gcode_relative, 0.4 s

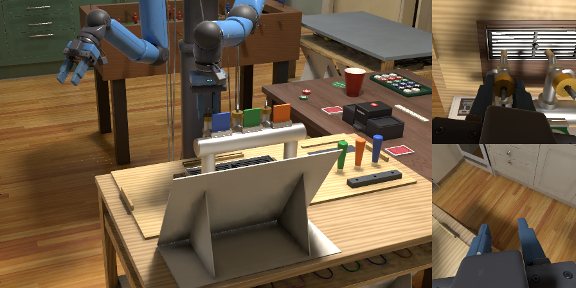R 392 -478 292, 63 -44 -64, -58 -82 0, 42. L 636 -89 249, 0 0 -100, -3 100 0, 30. Base. Camera 2126 -322 838, -90 15 -41, 17 99 1

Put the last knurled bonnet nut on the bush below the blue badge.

T2 G91 G1 X0.0 Y0.0 Z0.0 A0.0 B0.0 C-0.2 S45.2
